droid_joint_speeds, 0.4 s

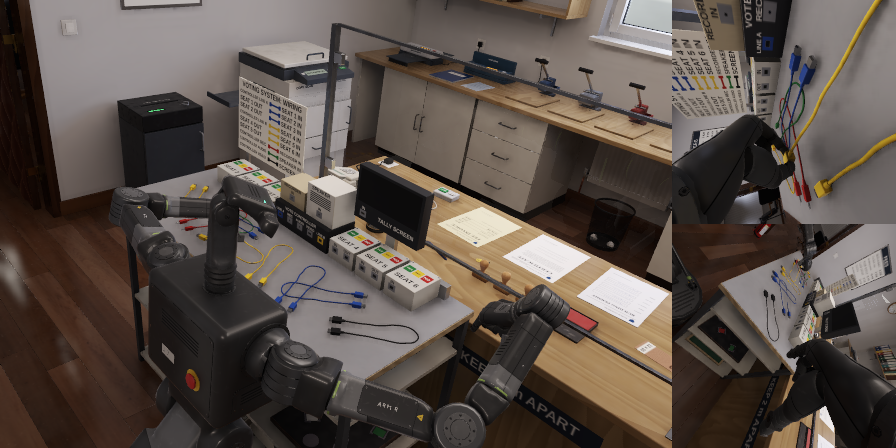R joints 78 61 -37 76 106 -99 -78, 506 -395 1073, 34 0 -94, 0 100 0, 72, tips 15 -12 123, 15 106 124, 6 44 74, -10 40 66, -22 39 59. L joints 107 84 -117 96 29 -66 31, 447 663 910, -18 72 -67, -97 -24 0, 3, tips 15 -34 124, 16 -60 125, 7 -45 64, -10 -42 57, -22 -41 52. Torso joints 250. Base. Camera -538 -845 1941, 63 60 -49, 72 -69 9

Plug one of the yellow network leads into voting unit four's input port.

[0.00, 0.00, 0.00, 0.00, 0.00, 0.00, 0.00, 0.25, 0.000, 0.000, 0.000, 0.000, 0.000, 0.000, 0.000, 0.000, 0.000, 0.000, 0.000, 0.000, 0.000, 0.000, 0.000, 0.02, 0.01, 0.03, 0.02, 0.02, -0.04, -0.04, 1.00, 0.000, 0.000, 0.000, 0.000, 0.000, 0.000, 0.000, 0.000, 0.000, 0.000, 0.000, 0.000, -0.001, -0.002, -0.002, 0.000, 0.000, 0.000, 0.000]
